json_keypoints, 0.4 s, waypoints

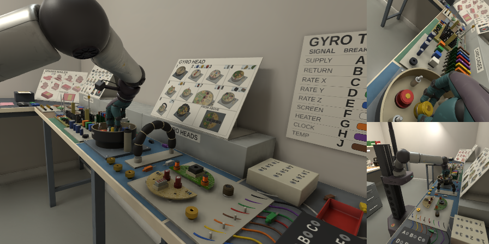R 549 122 870, 0 0 -100, 6 100 0, 17, tips 15 30 124, 24 61 125, 5 63 125, -10 43 56, -22 42 51. Base. Camera 165 -587 1081, 72 66 -21, 68 -73 7
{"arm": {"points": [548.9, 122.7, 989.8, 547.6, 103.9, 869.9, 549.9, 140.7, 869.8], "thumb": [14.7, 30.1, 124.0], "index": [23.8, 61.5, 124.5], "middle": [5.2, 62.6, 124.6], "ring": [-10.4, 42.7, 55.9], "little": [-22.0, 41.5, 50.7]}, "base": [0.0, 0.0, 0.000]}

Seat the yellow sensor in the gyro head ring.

{"arm": {"points": [548.7, 122.3, 1000.6, 547.8, 110.5, 880.6, 549.3, 133.4, 880.5], "thumb": [16.7, 48.9, 118.1], "index": [22.8, 54.4, 122.5], "middle": [5.2, 50.5, 119.5], "ring": [-10.1, 42.4, 56.0], "little": [-20.9, 39.8, 52.2]}, "base": [0.4, -0.7, 0.000]}
